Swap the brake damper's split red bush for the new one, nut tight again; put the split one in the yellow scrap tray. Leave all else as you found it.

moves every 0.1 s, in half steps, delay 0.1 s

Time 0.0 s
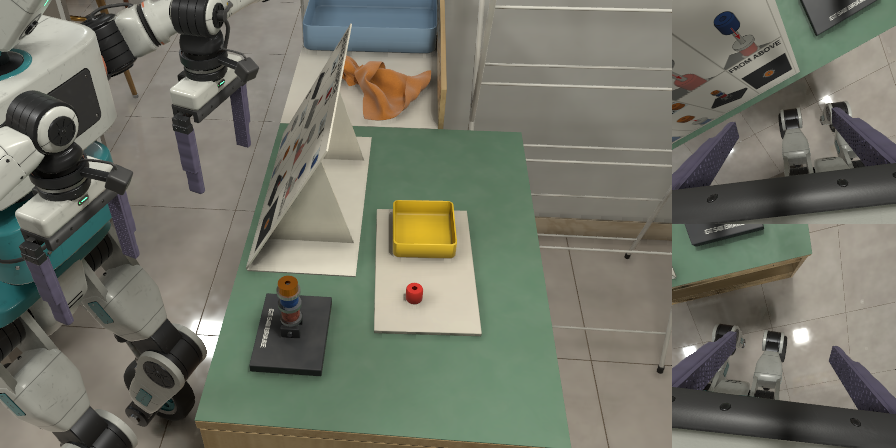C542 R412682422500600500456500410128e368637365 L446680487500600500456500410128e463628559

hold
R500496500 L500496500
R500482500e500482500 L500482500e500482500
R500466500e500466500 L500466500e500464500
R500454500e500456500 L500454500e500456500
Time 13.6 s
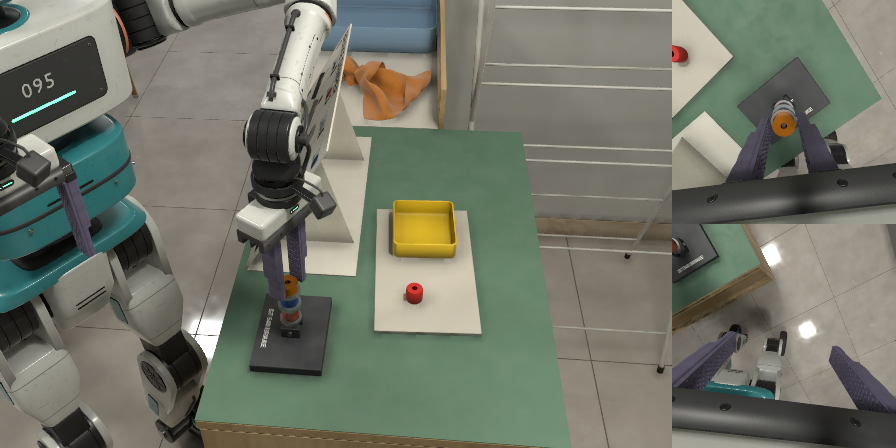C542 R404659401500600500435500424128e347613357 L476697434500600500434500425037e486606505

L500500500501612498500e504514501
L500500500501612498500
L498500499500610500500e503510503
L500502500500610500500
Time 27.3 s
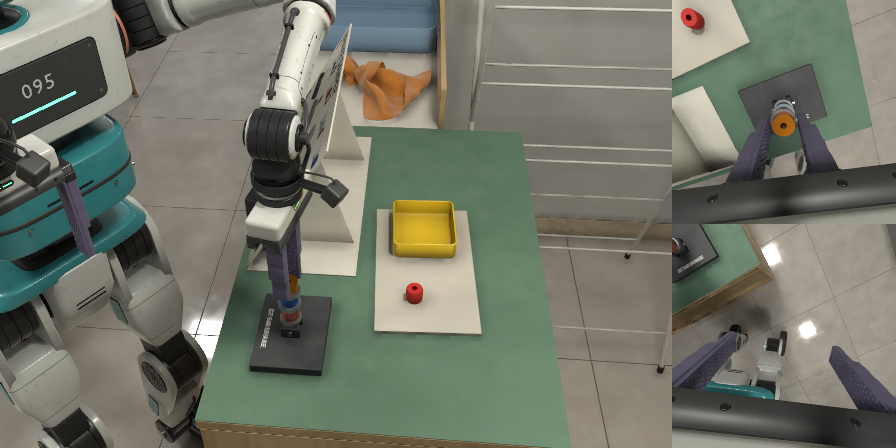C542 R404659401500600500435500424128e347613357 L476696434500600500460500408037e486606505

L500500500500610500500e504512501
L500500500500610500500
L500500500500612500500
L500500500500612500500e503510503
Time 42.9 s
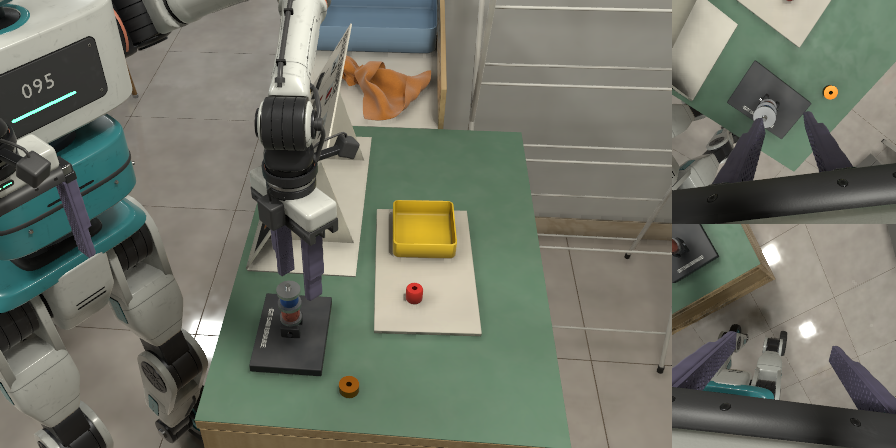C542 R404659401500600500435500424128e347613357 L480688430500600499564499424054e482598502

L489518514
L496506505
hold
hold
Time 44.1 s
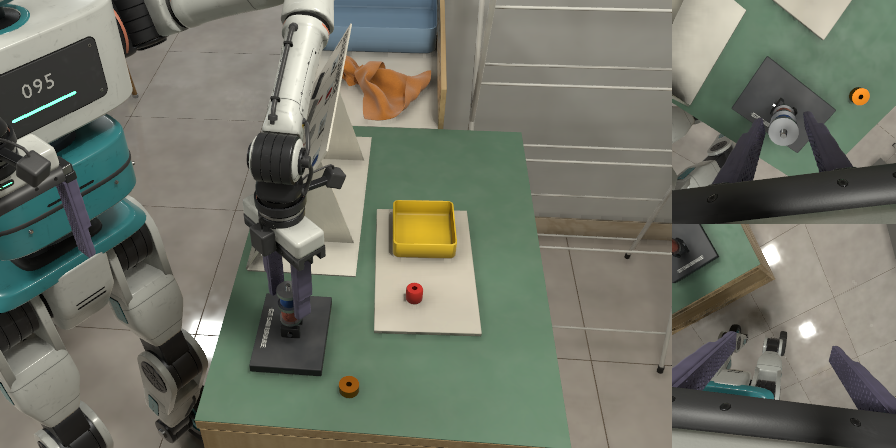C542 R404659401500600500435500424128e347613357 L476705434500600500564500424054e485605501

L500500500
L500500500501500498475
hold
L500500500500500500500
hold
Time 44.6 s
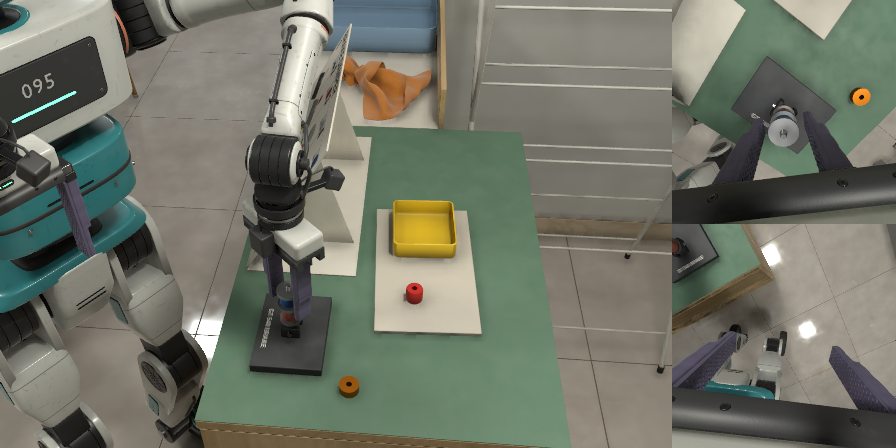C542 R404659401500600500435500424128e347613357 L476706434500600500564500423054e485606501

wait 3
L500500500500500500492
hold
hold
L500478500e495484503
L500454500e492472509
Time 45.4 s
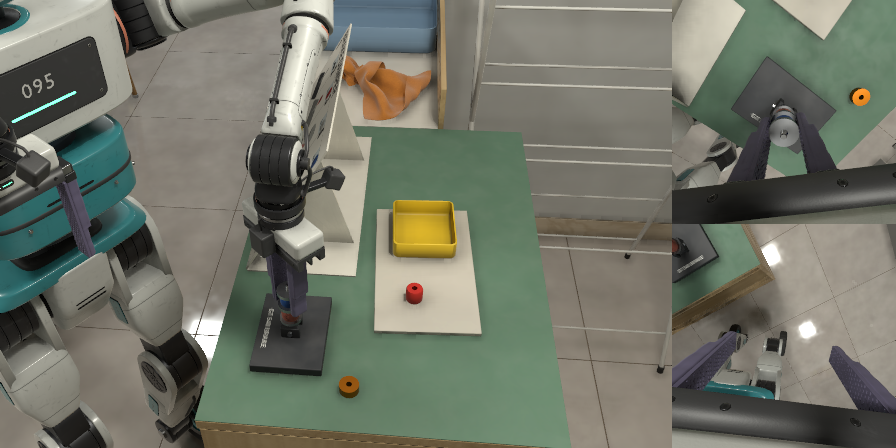C542 R404659401500600500435500424128e347613357 L476706434500600500564500424034e485606501

L500438500
L503438500
L521456494
L543482486
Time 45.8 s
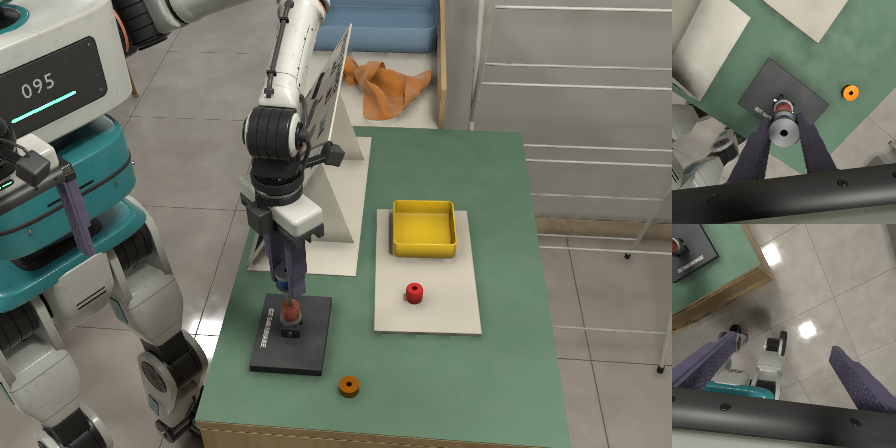C542 R404659401500600500435500424128e347613357 L476694434500600500564500423034e484600504

L559514481
L570540477
L569562479e507546469
L559574481e504546470
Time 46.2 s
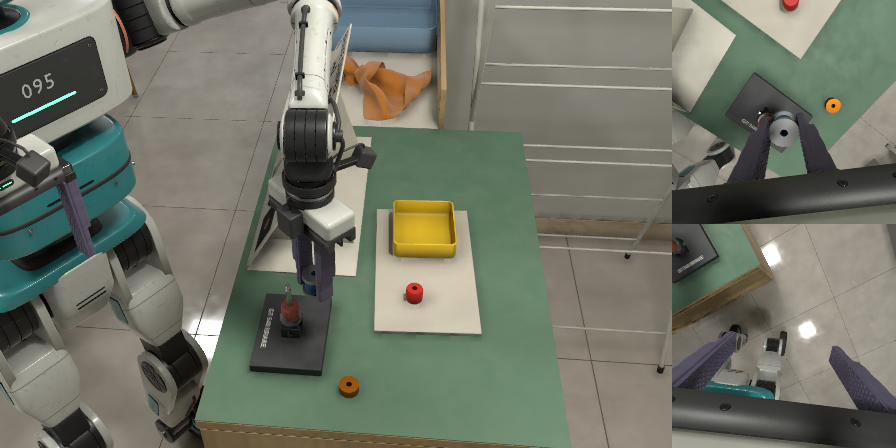C542 R404659401500600500435500424128e347613357 L488695430499600501564501424034e485605501

L545582485e503548471
L534586489e503556474
L519580492e506562487
L509570495e505558494
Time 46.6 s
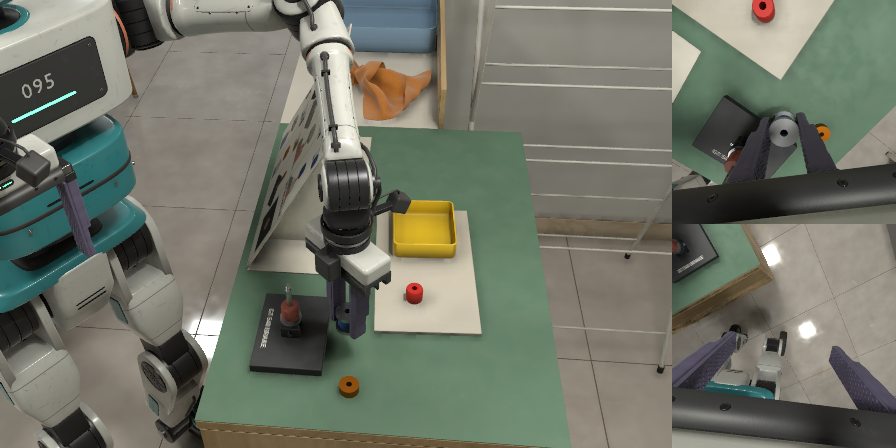C542 R404659401500600500435500424128e347613357 L499713427499600501564501424034e485616494

L506548499e503536497
L500528500498500499519e501518498
L498512499e500504497
L499506502
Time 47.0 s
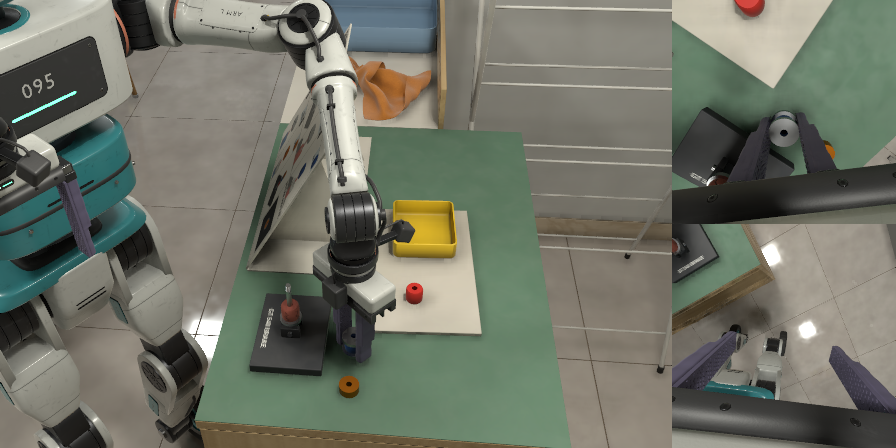C542 R404659401500600500435500424128e347613357 L500724426500600500564500424034e486625493

hold
hold
hold
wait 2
L500486500
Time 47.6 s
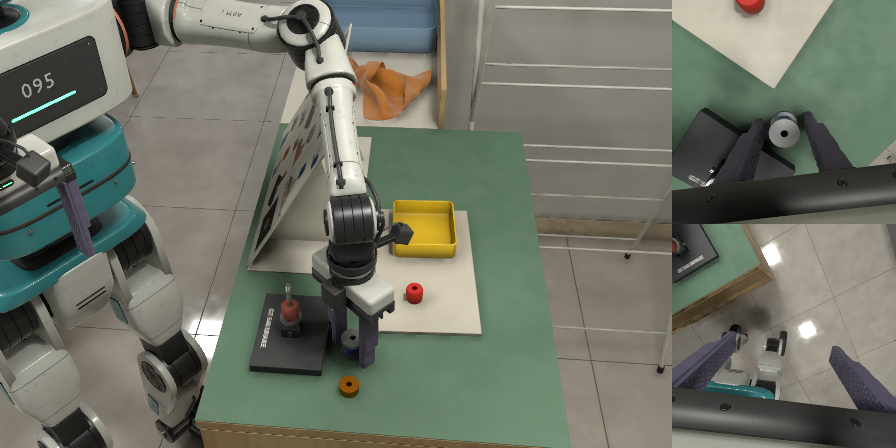C542 R404659401500600500435500424128e347613357 L500725426500600500564500424053e486625493

L500470500
L500458500
L500450500
L497436500
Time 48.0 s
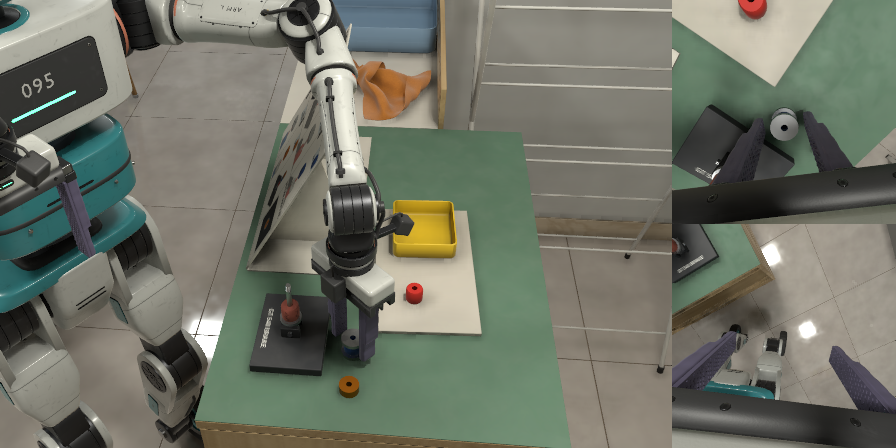C542 R404659401500600500435500424128e347613357 L500719426500600500564499424053e486622494

L490424502
L479418506502500501500e495448516
L468418510
L453426513
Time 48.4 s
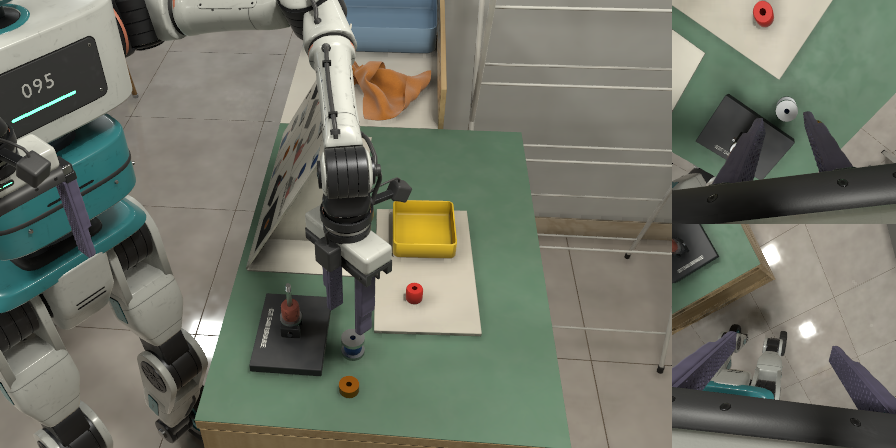C542 R404659401500600500435500424128e347613357 L498703427500600500564500424053e486613498

L441438519
L429458525
L423480525e495470519
L441504519e495482509
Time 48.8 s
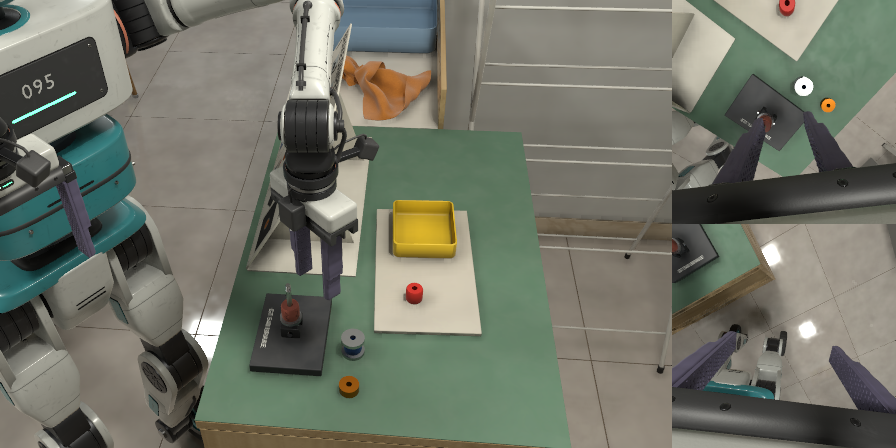C542 R404659401500600500435500424128e347613357 L485690431500600500564500423053e485604504

L463518511
L483516505
hold
hold
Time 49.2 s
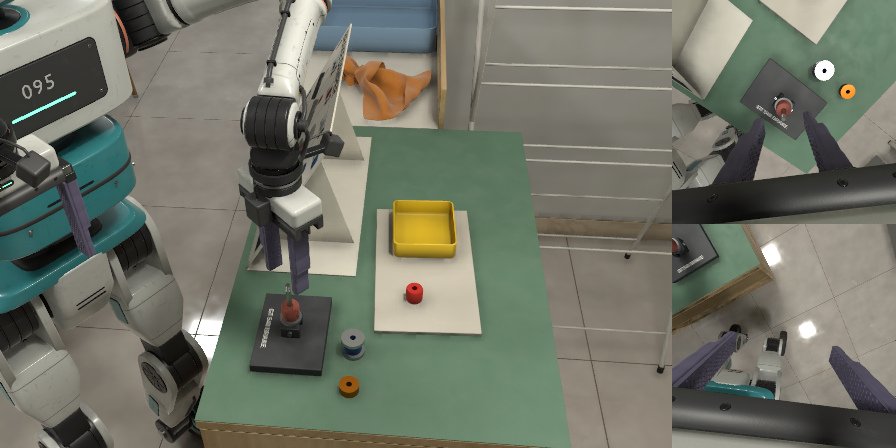C542 R404659401500600500435500424128e347613357 L476692434500600500564500424053e485602505

hold
L500520500
L500544500
L500564500
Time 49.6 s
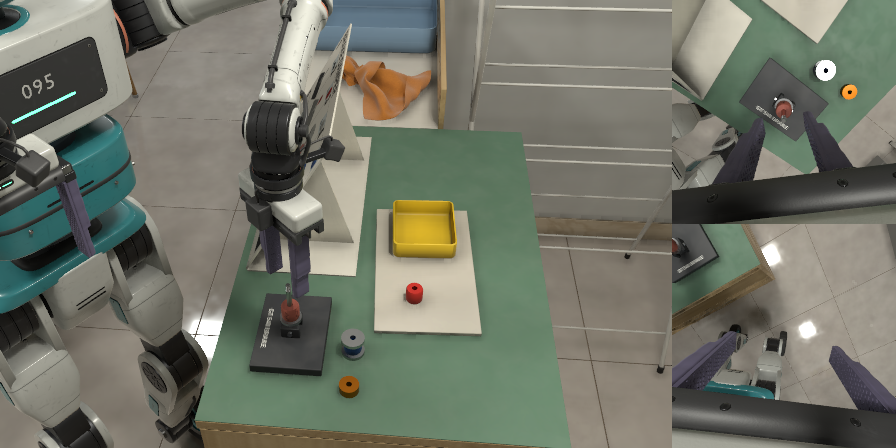C542 R404659401500600500435500424128e347613357 L476695434500600500564500424053e485603505

L500570500
L500564500
L500550500e502516488
L500528500e501508493
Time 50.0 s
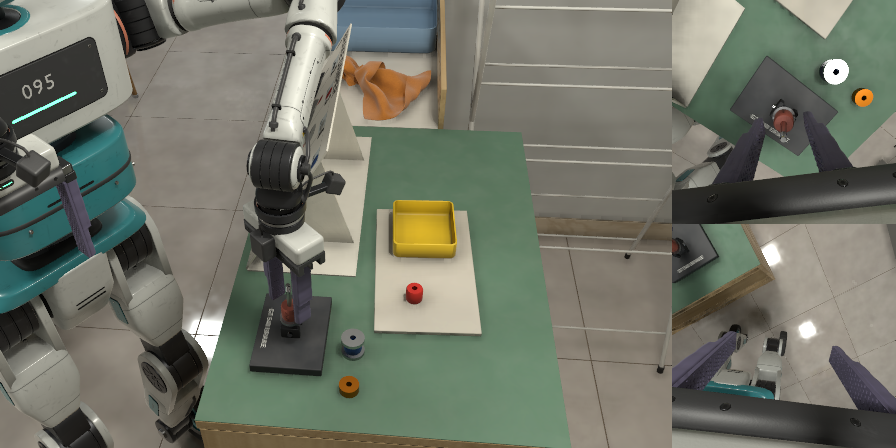C542 R404659401500600500435500424128e347613357 L476709434500600501564501424053e486610502

Le501504498
hold
L500500500500500500468
L500500500
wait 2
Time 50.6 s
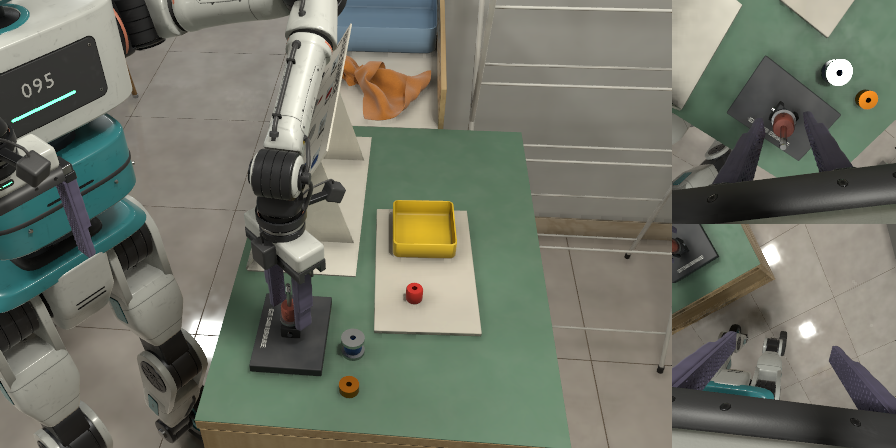C542 R404659401500600500435500424128e347613357 L476711434500600500564500424053e487611500

hold
hold
hold
hold
L500500500500500500494
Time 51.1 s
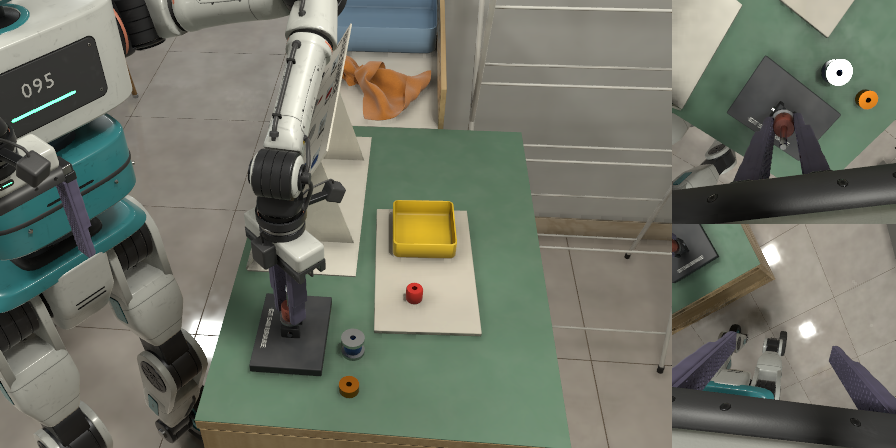C542 R404659401500600500435500424128e347613357 L476711434500600500564500423027e487611500

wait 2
L500478500
L500456500
L500442500
L500438500
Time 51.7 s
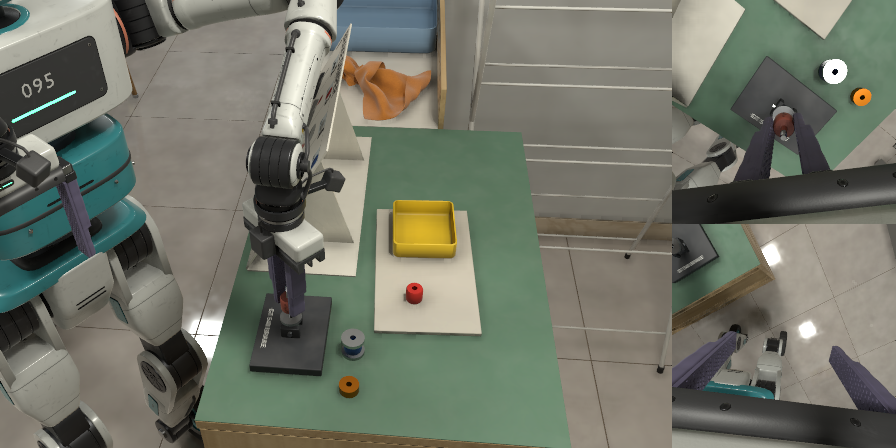C542 R404659401500600500435500424128e347613357 L476705434500600500564500423026e486609502

L500436500e491466514
L504438501
L527452511
L553470527
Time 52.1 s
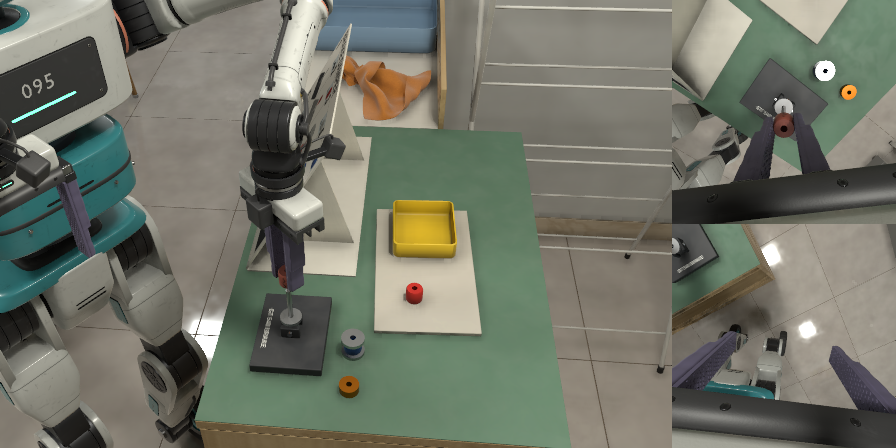C542 R404659401500600500435500424128e347613357 L477691434500600500564500423026e485602505

L572486538
L586492544
L589496549e509508546
L588500550e506508543
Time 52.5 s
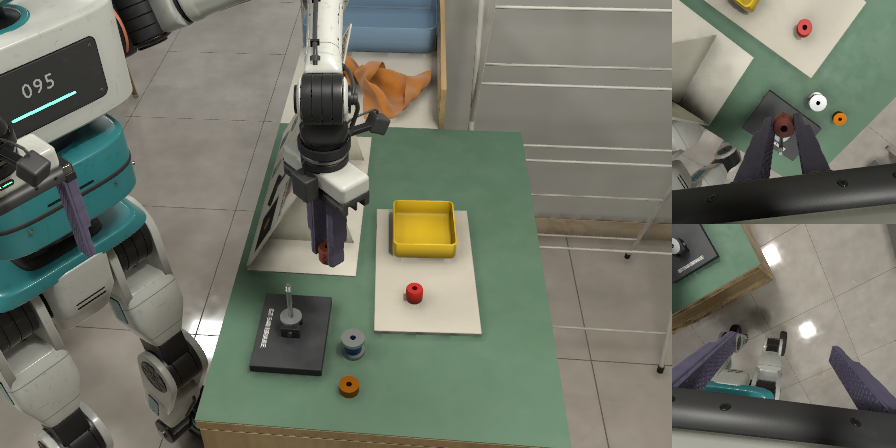C542 R404659401500600500435500424128e347613357 L493688443499600500564501423026e487604514

L585502554e506512543
L582506558e506516543
L581508563e504516542
L577510567e503516541
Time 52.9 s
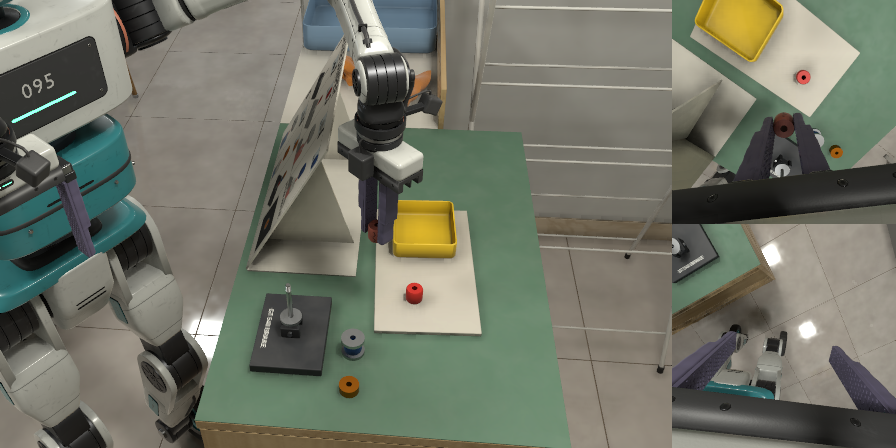C542 R404659401500600500435500424128e347613357 L512689455499600500564500423026e489606524

L567514573e501516547
L558520578e501526552
L547526585e499536561
L538532587e494534565
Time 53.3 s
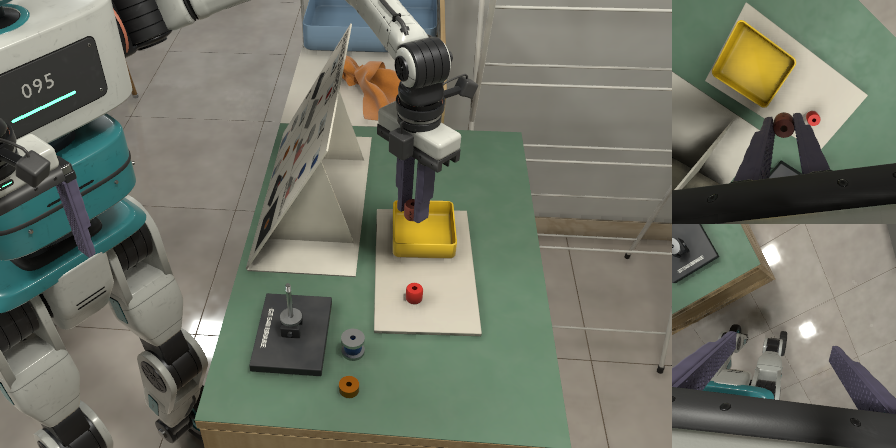C542 R404659401500600500435500424128e347613357 L526692472499600500564500423026e489611534

L526544583e491526559
L513554573e490524551
L505554551e494524533
L501546527
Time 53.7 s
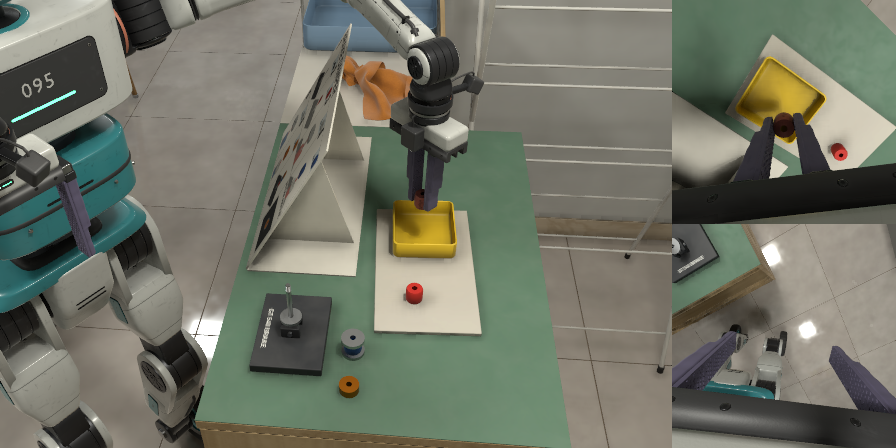C542 R404659401500600500435500424128e347613357 L530703489500600500564500424026e488618547

L501526508
hold
L500500500
hold
L500502500
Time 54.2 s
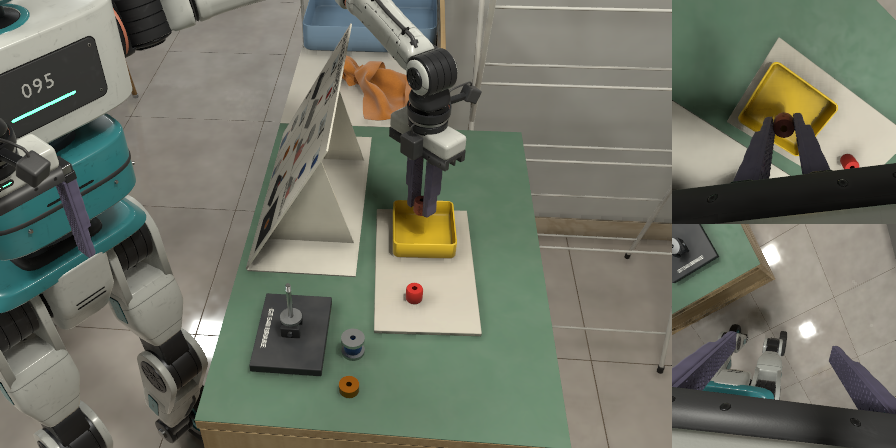C542 R404659401500600500435500424128e347613357 L531707491500600500564501423026e488620549

L500514500
L500528500
L500542500
L500548500
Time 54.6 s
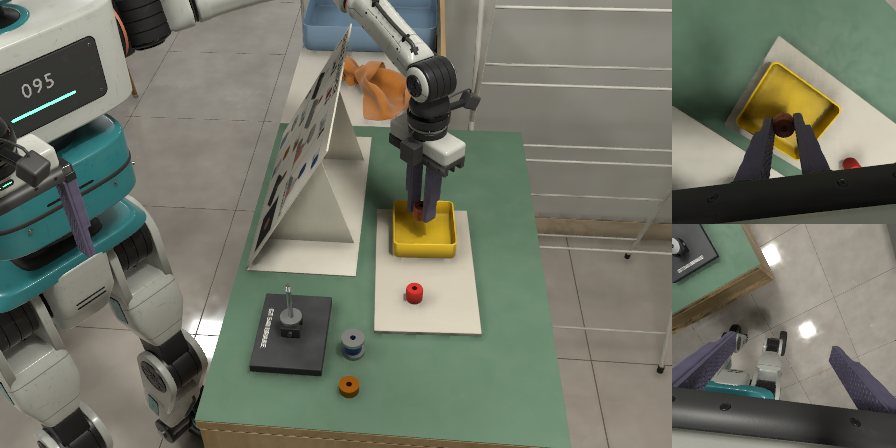C542 R404659401500600500435500424128e347613357 L531712491500600501564501424026e488621548

L500544500498500499500
L500534500498500499517
L500518500
hold
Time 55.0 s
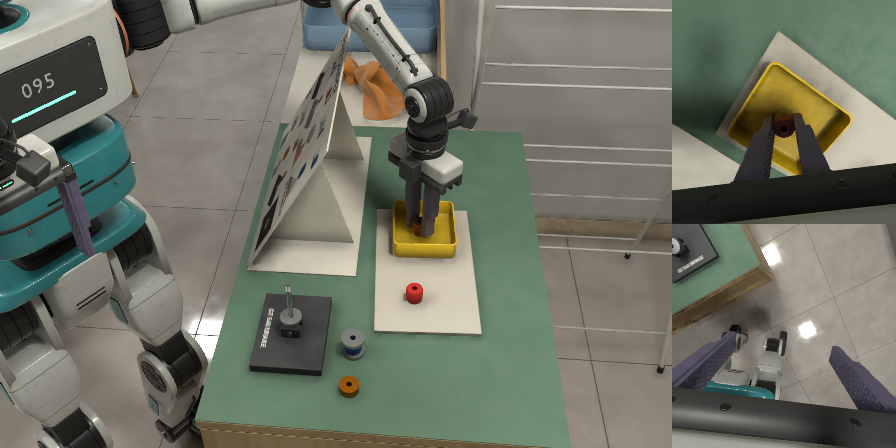C542 R404659401500600500435500424128e347613357 L531720491500600500564500424026e489625547

L500500500
hold
hold
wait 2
L500472500
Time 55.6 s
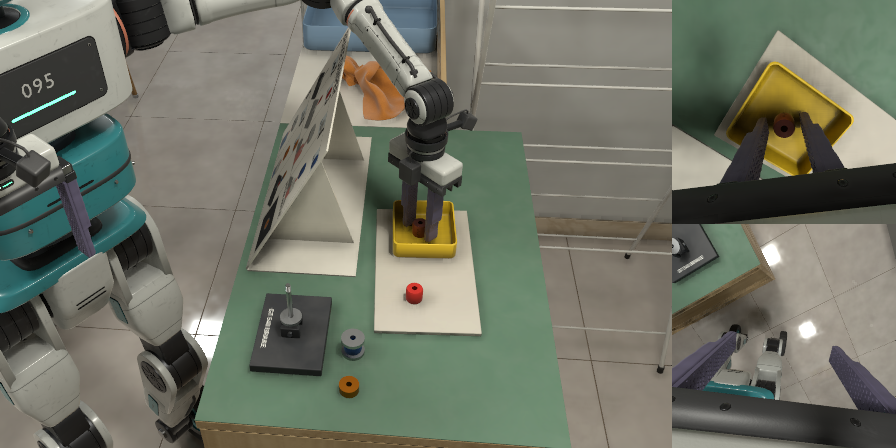C542 R404659401500600500435500424128e347613357 L531721491500600500564500424043e489625547

L499444494500500500510
L496438476
L494446454
L491462428e512476448
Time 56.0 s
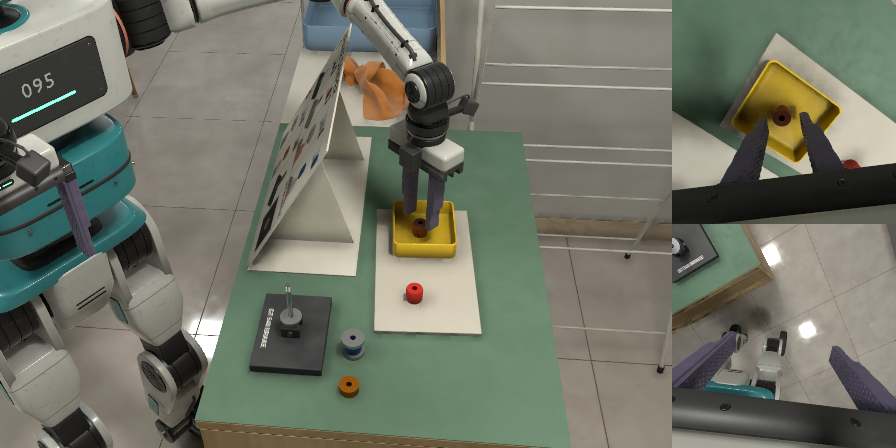C542 R404659401500600500435500424128e347613357 L530711489500600500564500424043e488622548

L488478413
L486488409
L486498409
L486508409
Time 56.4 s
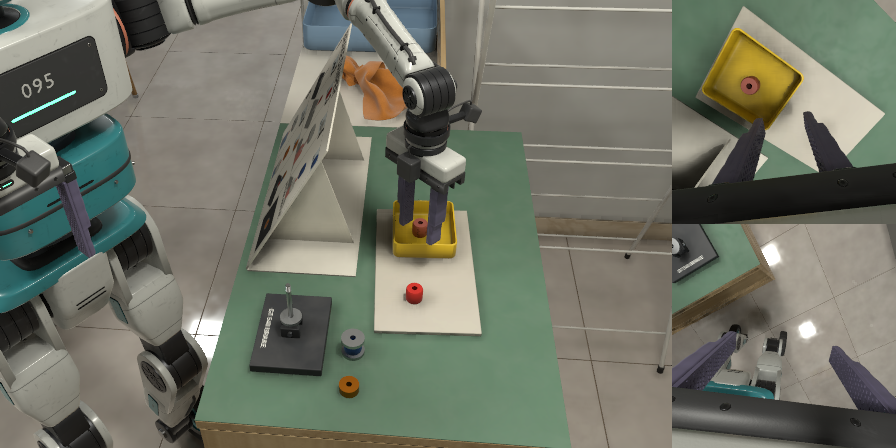C542 R404659401500600500435500424128e347613357 L528705471500600500564500424053e491619534

L490516414
L492522437e499506438
L495524462e499508460
L498516483
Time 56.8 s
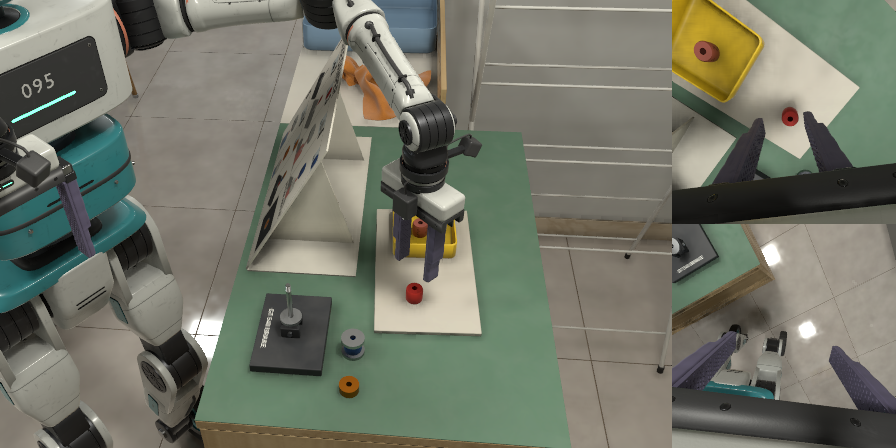C542 R404659401500600500435500424128e347613357 L525709454500600501564501424053e492621517

hold
hold
hold
L500520500
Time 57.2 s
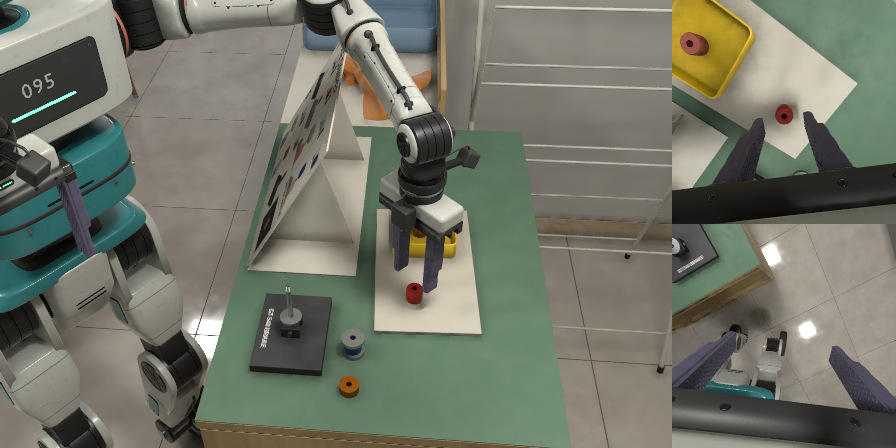C542 R404659401500600500435500424128e347613357 L525711452500600500565500424053e492622516

L503542500
L503552500
L500546500
L500528500
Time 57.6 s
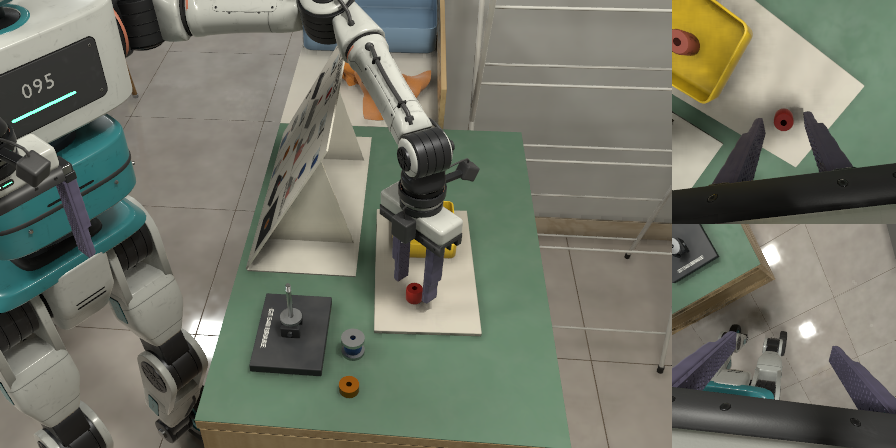C542 R404659401500600500435500424128e347613357 L525718452500600500564500424053e492626514

hold
hold
L500500500500500500468
hold
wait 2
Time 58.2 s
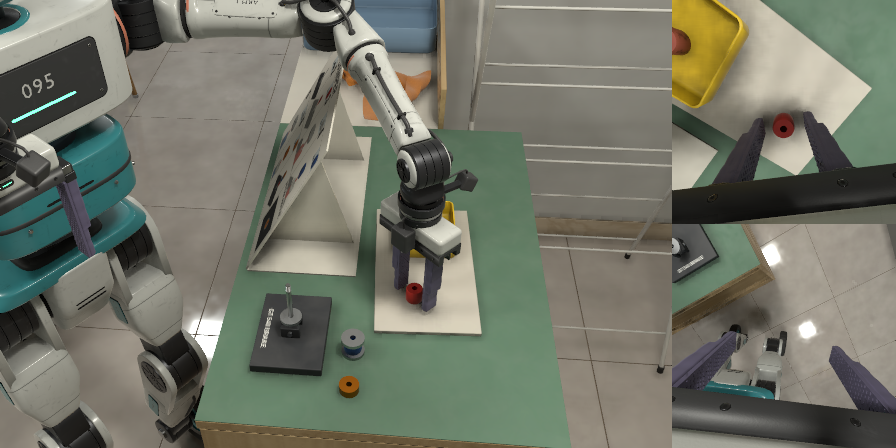C542 R404659401500600500435500424128e347613357 L525721452500600500564500424053e492628514

hold
hold
hold
hold
L500500500500500500493
L500500500500500500504
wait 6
L500490500
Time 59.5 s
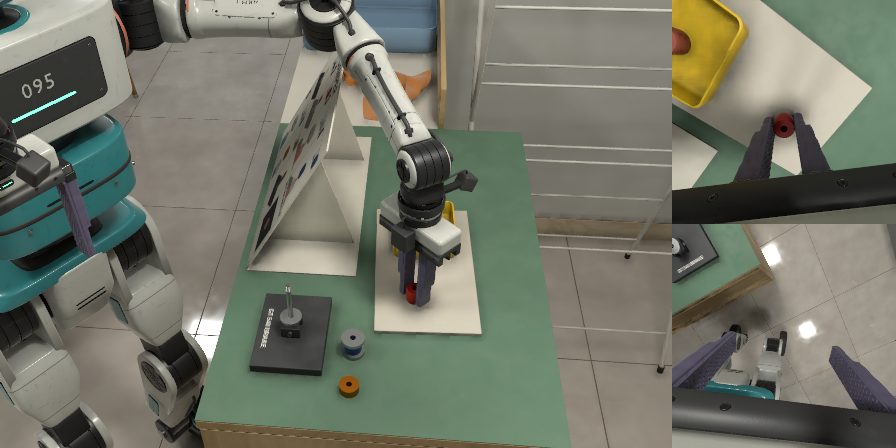C542 R404659401500600500435500424128e347613357 L525721452500600500564500424027e492628514

L498476499
L490446497e498466512
L479420494e498454512
L460412486e495450516
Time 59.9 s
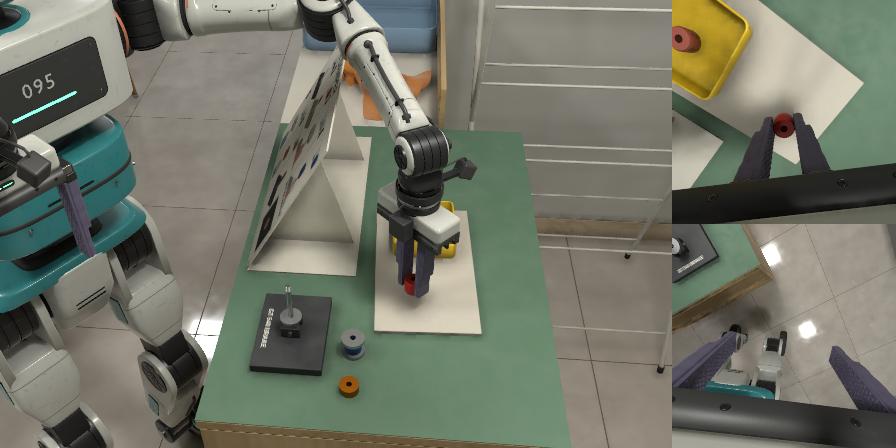C542 R404659401500600500435500424128e347613357 L524713451500600500564500424027e492624515

L441418481e494452508
L425432475e493460502
L414446469e492466494
L407458466e491468485
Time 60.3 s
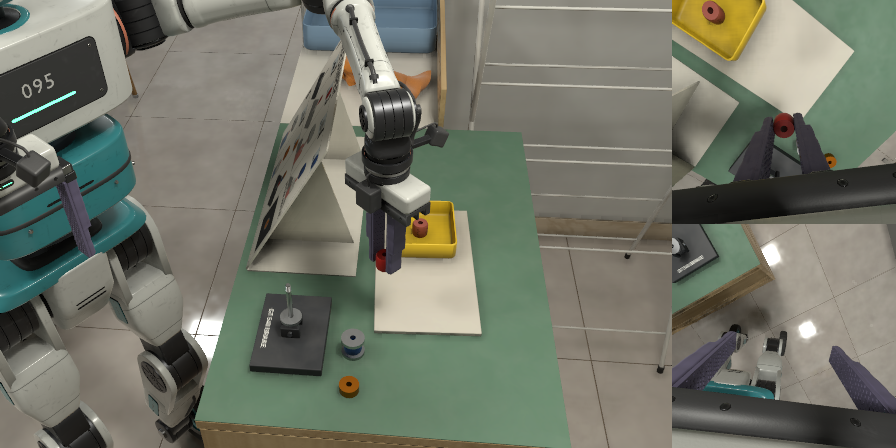C542 R404659401500600500435500424128e347613357 L510697446501600500564499424027e490614517

L402468465e491474480
L401478464e489474473
L402488465
L410498468
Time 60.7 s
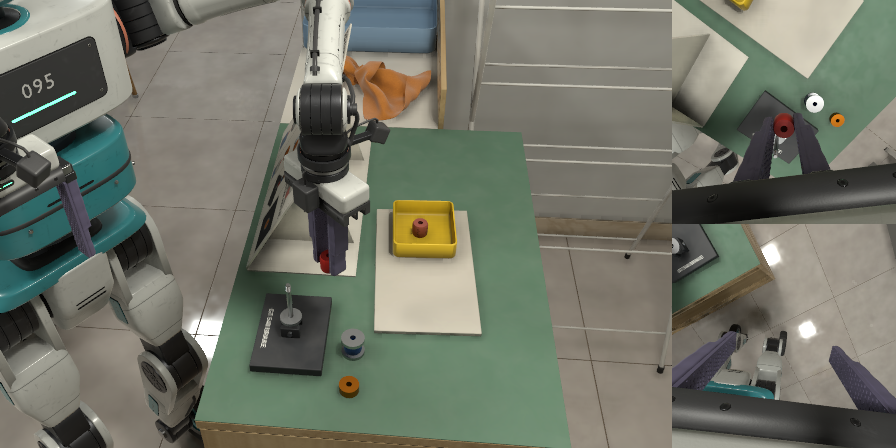C542 R404659401500600500435500424128e347613357 L489690439501600500564500424027e488607513

L426508474
L459512484
L487512494
hold
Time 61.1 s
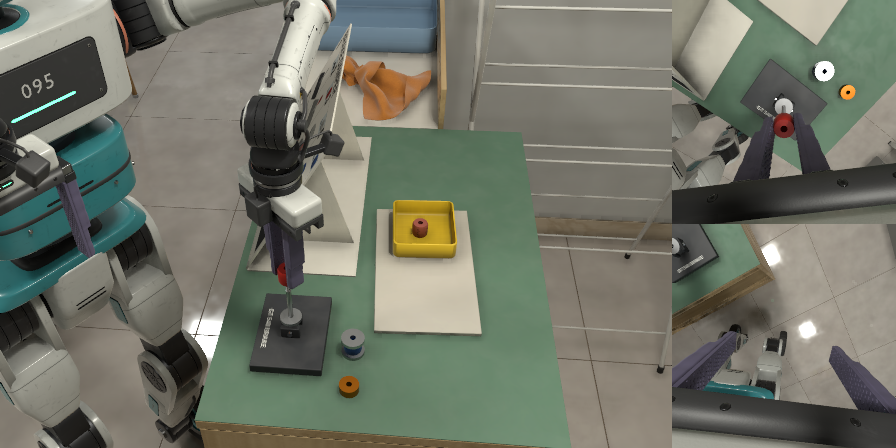C542 R404659401500600500435500424128e347613357 L476692434500600500565500424027e486606506

hold
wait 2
L500500500
L500502500
L500506500
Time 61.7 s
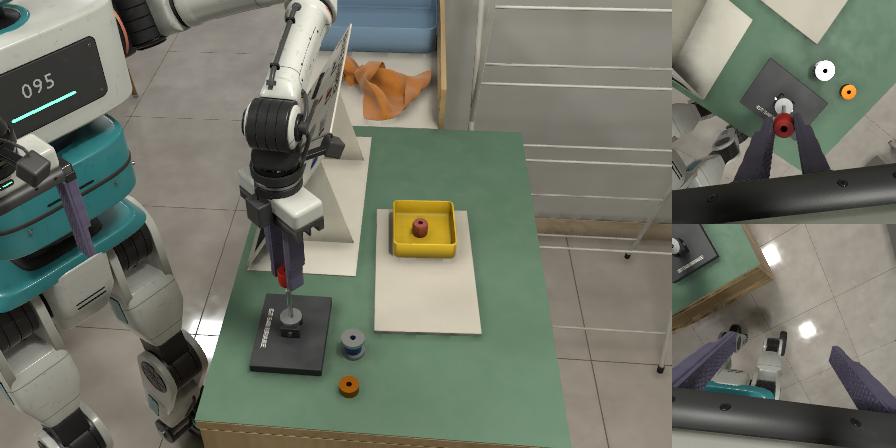C542 R404659401500600500435500424128e347613357 L476692434500600500565500424027e487606506

L500508500
L500510500
L500510500
L500510500
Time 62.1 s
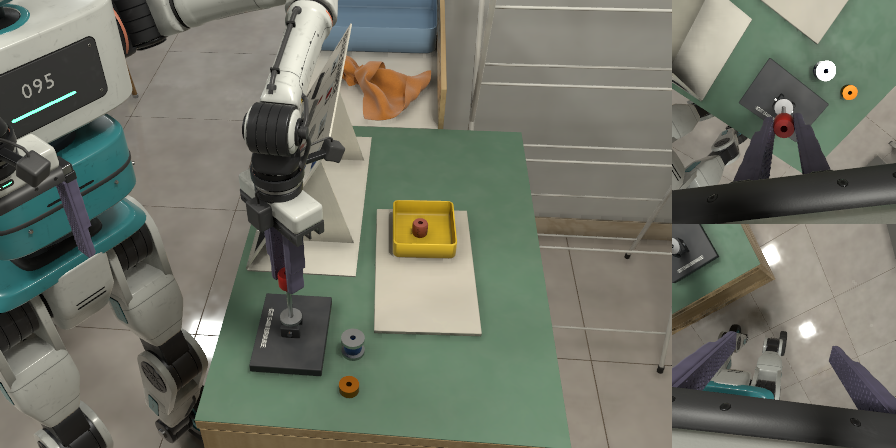C542 R404659401500600500435500424128e347613357 L476694434500600500564500424027e487607506

L500510500
L500510500
L500510500
L500510500
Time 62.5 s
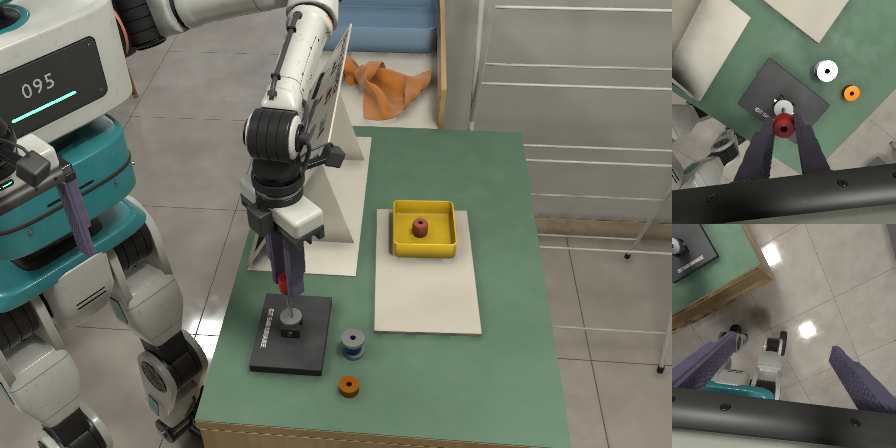C542 R404659401500600500435500424128e347613357 L476696434500600500564500424027e487608505

L500508500
L500506500
hold
hold
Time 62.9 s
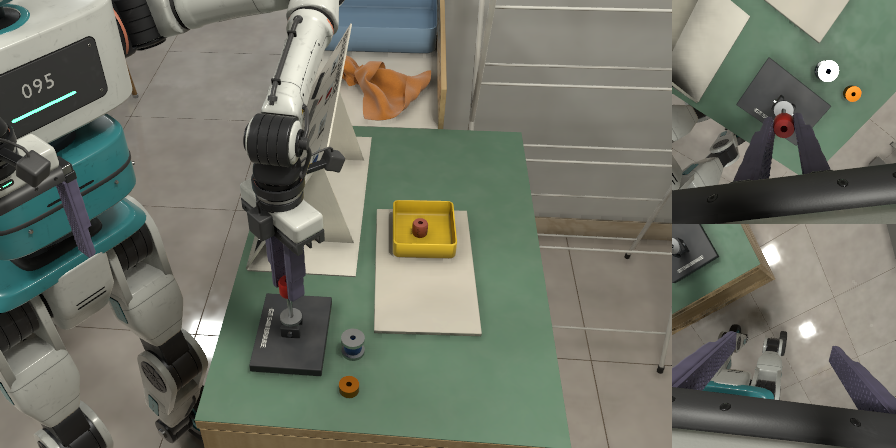C542 R404659401500600500435500424128e347613357 L476698434500600500564500424027e487609505

hold
L500514500
L500530500e501508493
L500544500
L500546500
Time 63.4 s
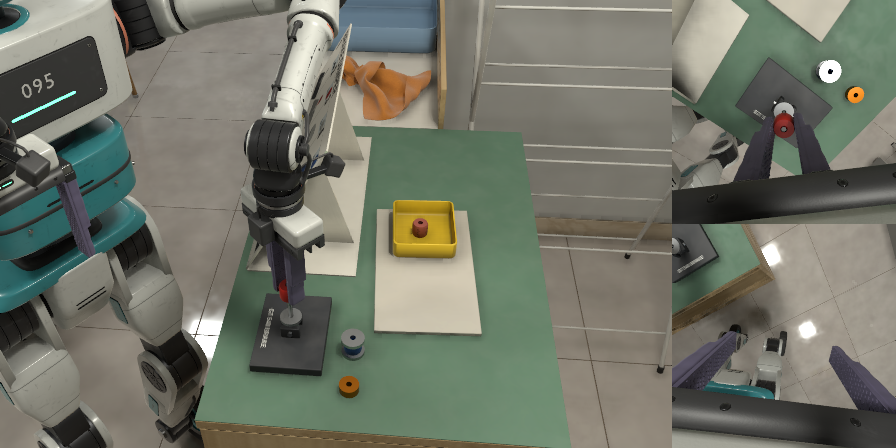C542 R404659401500600500435500424128e347613357 L476701434500600500564500423027e487610504

L500542500
L500534500500500500527
L500520500
hold
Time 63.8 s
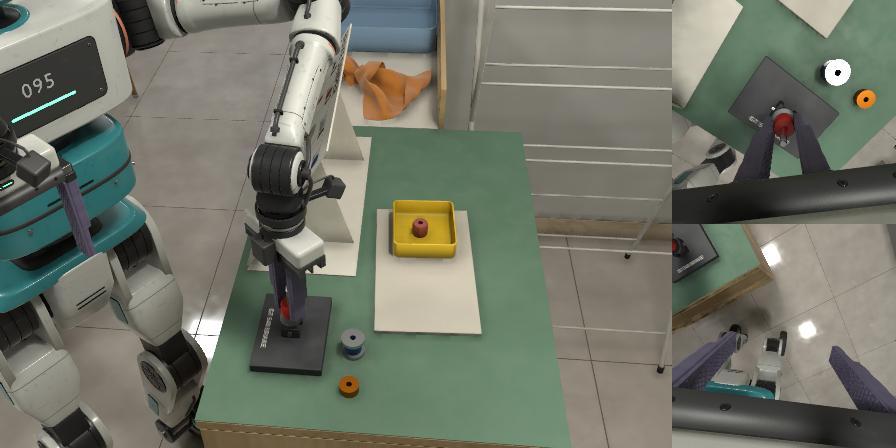C542 R404659401500600500435500424128e347613357 L476710434500600500564500424027e488615502

hold
hold
hold
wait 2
L500482500
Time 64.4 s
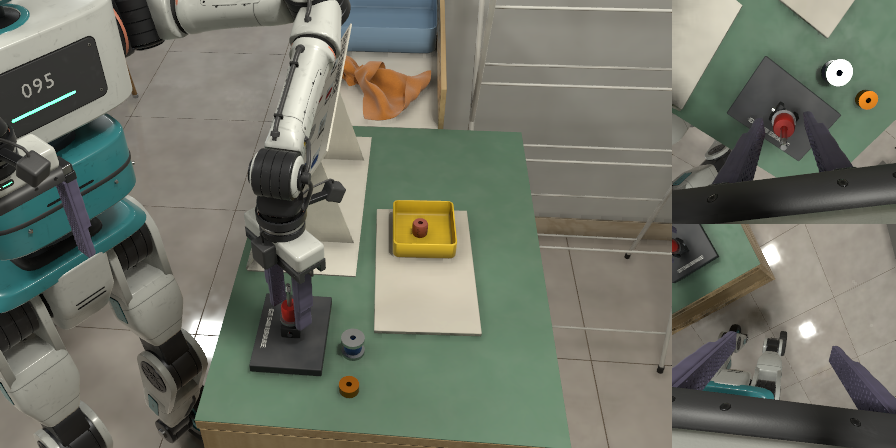C542 R404659401500600500435500424128e347613357 L476711434500600500564500423054e488615502

L500464500
L500450500
L500444500e495472509
L500442500e494468511
